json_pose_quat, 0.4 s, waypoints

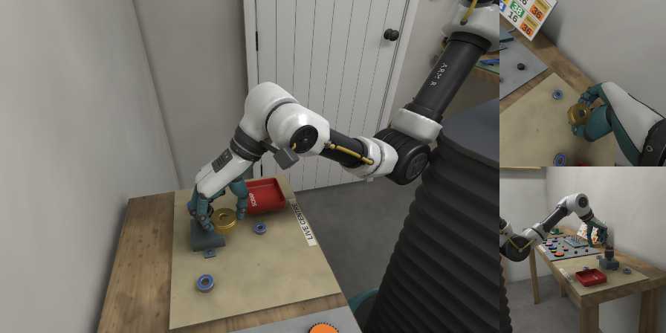R 545 -243 106, 0 0 -100, 99 -16 0, 42, tips 15 18 124, 24 75 125, 6 75 125, -10 43 56, -22 42 51. Base. Camera 659 123 492, -35 -73 -58, -88 47 -5
{"arm": {"position": [0.545, -0.243, 0.106], "rotation": [0.002, 0.762, 0.648, -0.001], "gripper": 0.042, "thumb": [0.015, 0.018, 0.124], "index": [0.024, 0.075, 0.125], "middle": [0.006, 0.075, 0.125], "ring": [-0.010, 0.043, 0.056], "little": [-0.022, 0.042, 0.051]}, "base": [0.000, 0.000, 0.000]}

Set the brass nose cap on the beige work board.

{"arm": {"position": [0.532, -0.210, 0.032], "rotation": [0.001, 0.735, 0.679, -0.001], "gripper": 0.027, "thumb": [0.018, 0.054, 0.113], "index": [0.022, 0.056, 0.121], "middle": [0.006, 0.056, 0.119], "ring": [-0.010, 0.044, 0.056], "little": [-0.021, 0.041, 0.051]}}
